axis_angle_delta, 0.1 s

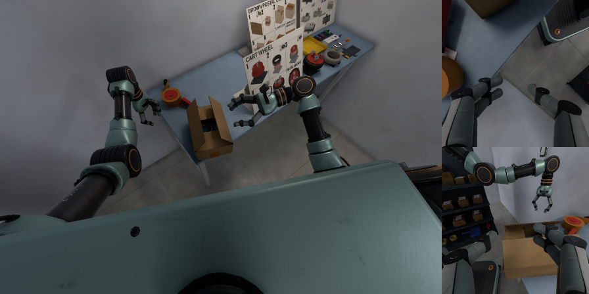R 450 -131 256, 0 94 -34, 100 0 1, 60, tips 0 -39 145, 12 38 147, -12 38 147. L 620 223 98, -3 -9 -100, -90 44 -1, 42, tips 0 30 146, 12 -29 146, -12 -29 146. Base. Camera 114 -12 716, 42 -8 -90, -19 -98 0

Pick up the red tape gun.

right position: -0.5 -0.3 0.4; rotation: 0.29 0.93 0.24 0.5; gripper: 6.1; thumb: 0.0 0.0 0.0; index: 0.0 0.0 0.0; middle: 0.0 0.0 0.0
left position: 0.7 0.8 -0.1; rotation: 0.83 -0.33 -0.44 5.7; gripper: 4.2; thumb: 0.0 0.0 0.0; index: 0.0 -0.1 0.0; middle: 0.0 0.0 0.0
base: 0.0 0.0 0.0
